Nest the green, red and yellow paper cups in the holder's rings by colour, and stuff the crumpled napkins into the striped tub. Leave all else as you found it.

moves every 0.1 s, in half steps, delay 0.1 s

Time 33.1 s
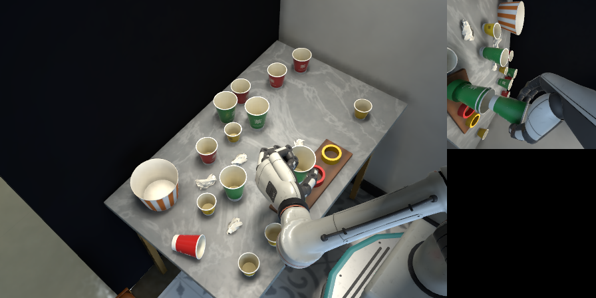C556 R532729392555542572420499560063t522523677i534607678m509609677r486558587l470557578e621661343

hold
R503508500497500500500
R501528502
R503548503494500499500t500502500m500499500
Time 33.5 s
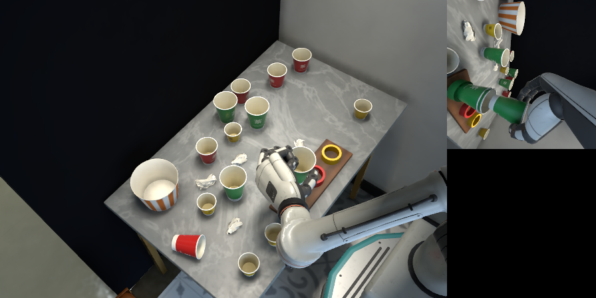C556 R532732392555543572420500561063t522523677i534607678m509609677r486558587l470557578e620661343

R503562503493500501500t500501500m500499500
R504566505493500501500t500499500i500501500m500501500
R503556503494500499500t500498500i500502500m500502500
R504538502496500501500t500497500i500503500m500503500
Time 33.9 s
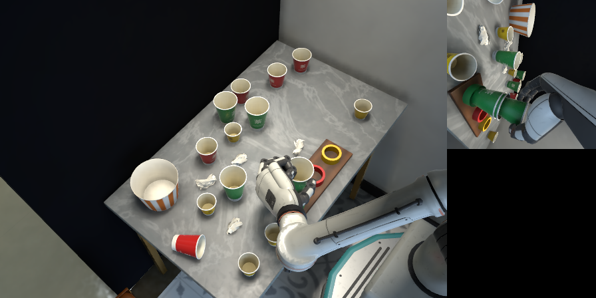C556 R533745392556545570421504561065t522522677i534608678m509610678r486558587l470557578e615661342

R503516500t500497500i500503500m500503500
Rt500492500i500509500m500508500r500499502l500499502
Rt500488500i500514500m500513500r500500503l500499503
Ri500512500r500498504l501498504
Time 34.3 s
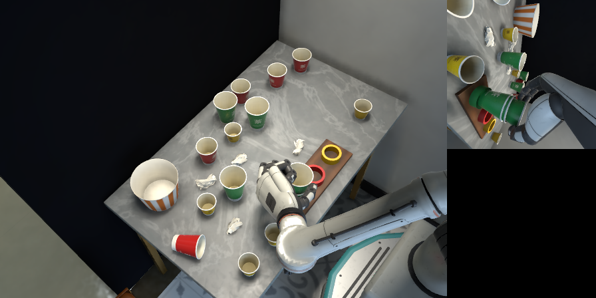C556 R533748392555547569421504561083t522514677i534617678m509619678r486557588l469556580e615661342

Rm500505500r500500503l500500502
Rr500500503l500500503
R503500503r500500503l500500502
Rr500500502l501500502
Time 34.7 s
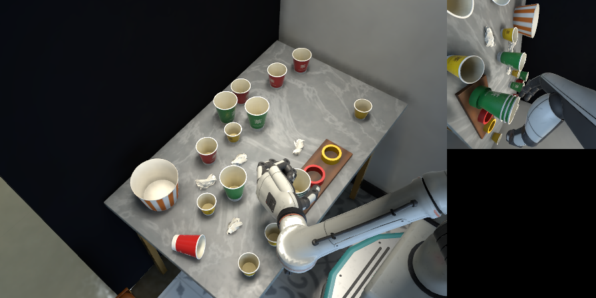C556 R533748392555547569421504561094t522509677i534624678m509624678r486557593l469555584e615661342

hold
hold
R494484515495504507500
R486470530491510515500
R474464553487516521500
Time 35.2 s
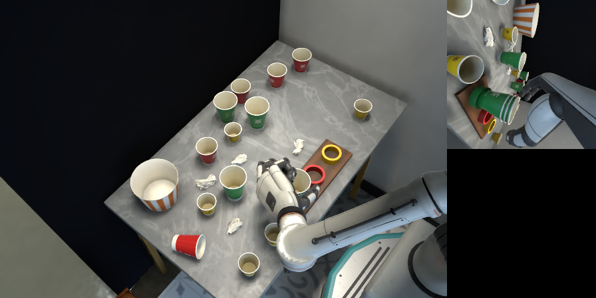C556 R532746394555550567422503562094t522508677i534624678m509624678r486557593l470555584e616661343

R463468572485518526500
R454476589484518528500
R451486598486516530500
R449496599487516529500
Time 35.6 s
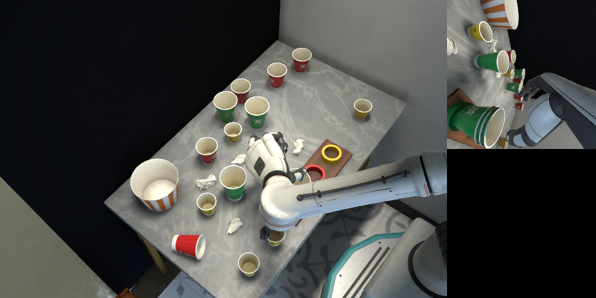C556 R523741409553567552431497573094t522508677i534624678m509624678r486557593l470555584e612662346

R449498599486518530500
R451500598486518530500
R454500598487518531500
R452502599487518531500
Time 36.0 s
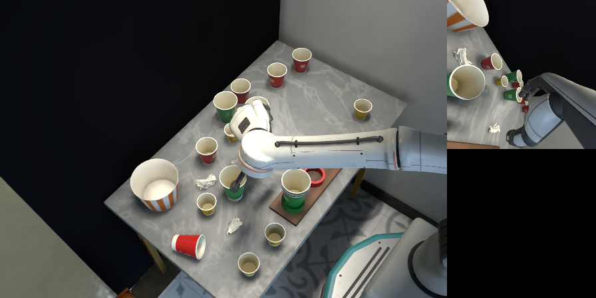C556 R511743430544582536444494583094t522508677i534624678m509624678r486557593l470555584e601665354

R451500598487518531500
R452500596487518531500
R454502598484518531500
R452506599486518530500
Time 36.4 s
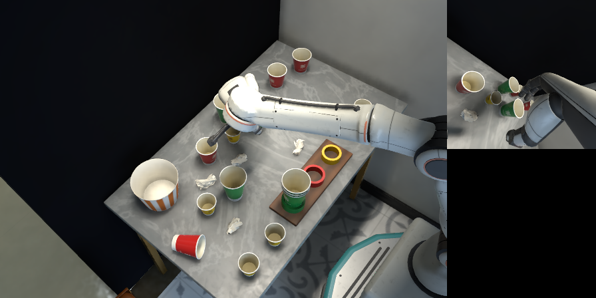C556 R500744450530593520458494591094t522508677i534624678m509624678r486557593l470555584e590672365

R454512598489518530500
R459524588489518530500
R465534578486518530500
R475536557488514526500
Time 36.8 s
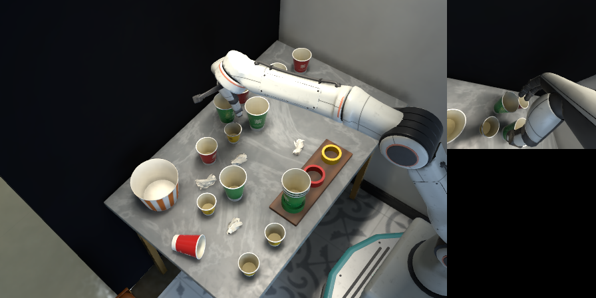C556 R489748469512599505473498596094t522508677i534624678m509624678r486557593l470555584e581682378

R485532535494512521500
R493516514497508513500
R498506504
hold
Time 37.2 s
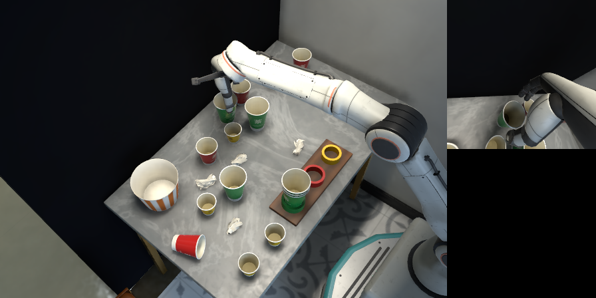C556 R486754475500600499480501598094t522508677i534624678m509624678r486557593l470555584e580685382

hold
hold
hold
R500498497
R502498496
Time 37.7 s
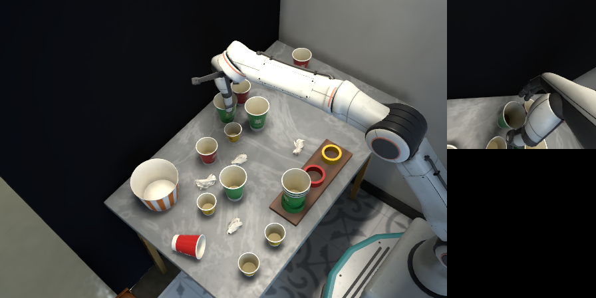C556 R486754475500600499480501598094t522508677i534624678m509624678r486557593l470555584e580685382

hold
R502498499
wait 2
R503512500
R503528500t500502500i500497500m500497500
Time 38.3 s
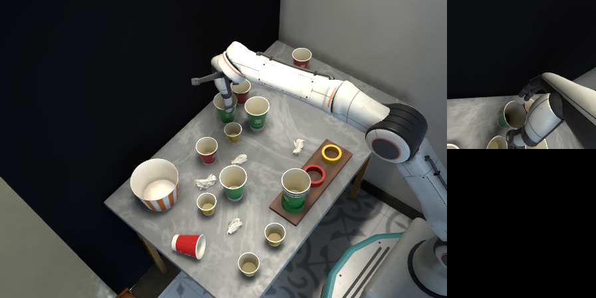C556 R485754475500600499480500598094t522508677i534624678m509624678r486557593l470555584e580685381

R503536500t500508500i500491500m500492500
R503530500t500512500i500487500m500488500
R501516502t500511500i500488500m500488500
Rt500510500i500495500m500490500
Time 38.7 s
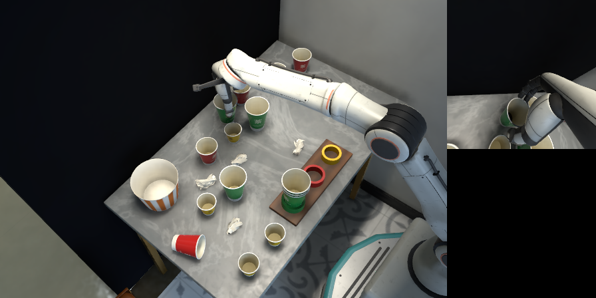C556 R486762475500600499480501598072t522519677i534612678m509613678r486557593l470555584e580686382

R502498499t500497500i500501500m500495500
Rt500499500i500499500m500501500
Rt500501500m500501500r500500498l500500498
Ri500498500m500500499r500501497l500501497
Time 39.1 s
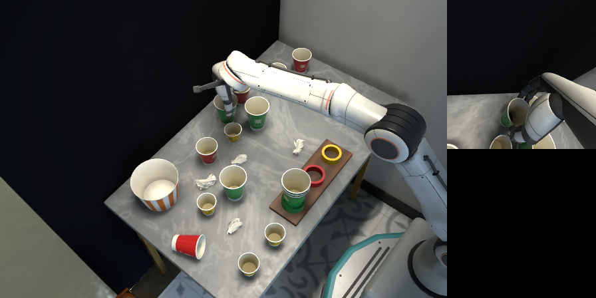C556 R486762475500600499480501598071t522518677i534610678m509611678r486557593l470555584e580686382

R503492500i500498500m500498500r500501496
R506470492500502500500l500500498
R511444485500506500500t500502499
R513416479501510502500t500503500i500498500
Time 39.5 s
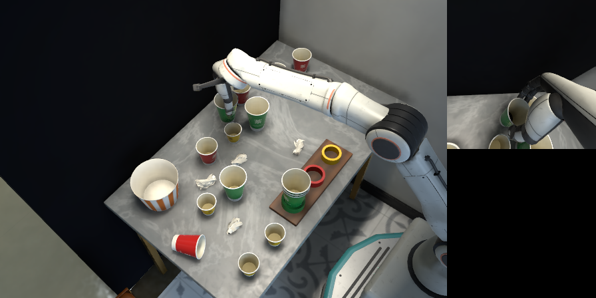C556 R487756474500600500482500598070t522519677i534609678m509610678r486558589l469556581e581684380

R517400473500512500500l501500499
R518390472499512498500m500498500
R520392468499512498500
R528402456499512498500
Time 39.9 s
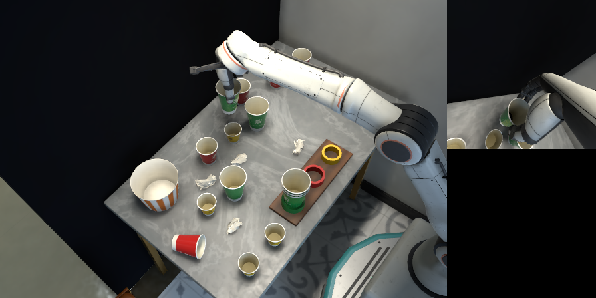C556 R491731467499600500492500600069t522519677i534609678m509609678r486558589l470556580e584680376

R537414441499514498500
R547436425499516498500
R554462411499514498500
R559482405499514498500
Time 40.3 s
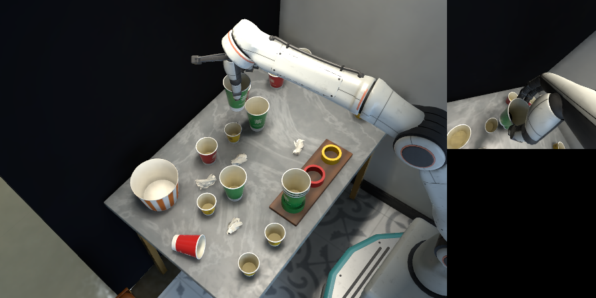C556 R499720453499600501502499600068t522519677i534609678m509609678r486558589l470556580e593671366

R561494404497514497500
R559502402497512497500
R559502402497512497500
R561502404497512497500
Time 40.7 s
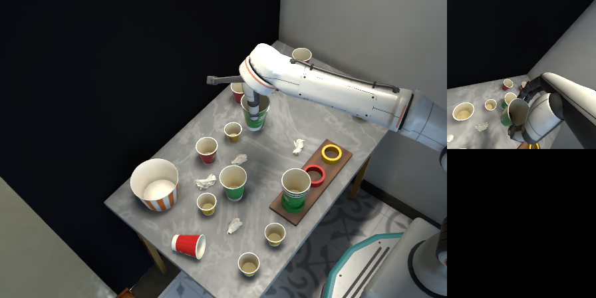C556 R511720432498600501512499599068t522519677i534609678m509609678r486558589l470556580e608664354

R562502402496514495500
R561502404496514495500
R559502402496512498500
R559504402496512498500t500503499i500498500m500498499r499500499
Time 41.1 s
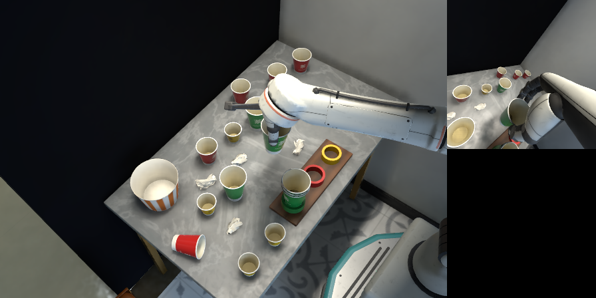C556 R524720411499600501521499598068t522520677i534609678m509609678r486558589l470556580e622661347

R557508406497512497500
R547518425497510497500
R535524445495510497500
R518518472495506497500
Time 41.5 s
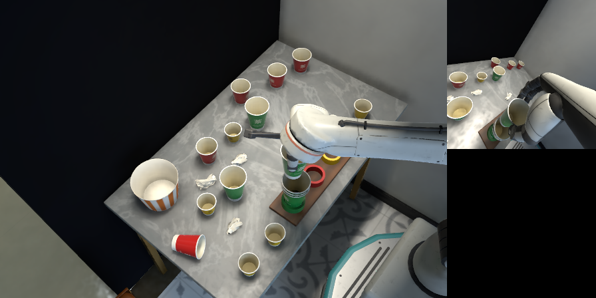C556 R534723395499600501529499596067t522520676i534608678m509608678r486558588l470556580e632660344

R506506492
hold
hold
hold
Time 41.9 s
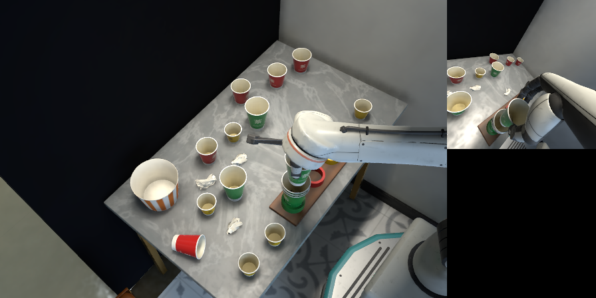C556 R534724394500600500530500596067t522520676i534608678m509608677r486558588l470556580e632660344

hold
hold
R501500502
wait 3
R500526500
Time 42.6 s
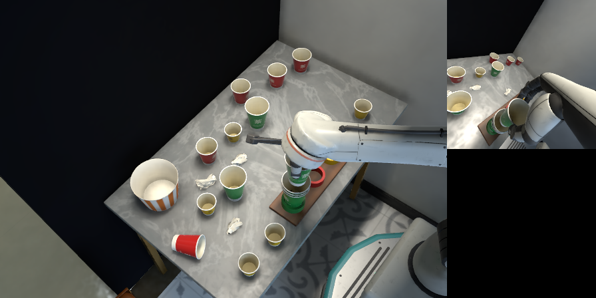C556 R534724394500600500530500596066t522520676i534608678m509608677r486558588l470556580e632660344

R500554500m500499500
R501576502t500501500
R501580502t500499500i500501500m500501500
R501574502t500498500i500502500m500502500
